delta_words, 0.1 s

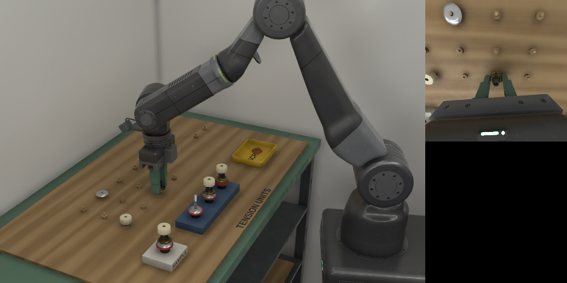R -130 746 1220, 0 100 0, 34 0 94, 27. Camera 780, 0 46 89, 100 0 0

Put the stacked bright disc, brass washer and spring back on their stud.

R right 2 up 25 near 3 close 8
